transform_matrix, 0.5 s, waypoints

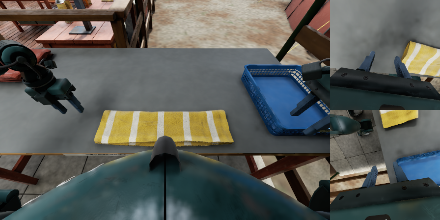R 291 -346 960, -1 0 -100, 100 1 -1, 45. L 406 337 859, 0 -10 -100, 0 -100 10, 55. Base. Head 0 52. Camera 105 1 1242, 62 0 -79, 0 -100 0
right matrix: -0.005 1.000 -0.008 0.291 1.000 0.005 -0.004 -0.346 -0.004 -0.008 -1.000 0.960; gripper: 0.045
left matrix: 1.000 0.002 -0.002 0.406 0.002 -0.995 -0.100 0.337 -0.003 0.100 -0.995 0.859; gripper: 0.055
base: 0.000 0.000 0.000
head: 0.000 0.908

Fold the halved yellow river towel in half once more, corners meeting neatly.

right matrix: -0.005 1.000 -0.008 0.290 1.000 0.005 -0.003 -0.346 -0.003 -0.008 -1.000 0.960
left matrix: 1.000 0.003 -0.002 0.405 0.003 -0.995 -0.099 0.336 -0.002 0.099 -0.995 0.859
base: -0.018 -0.054 0.000
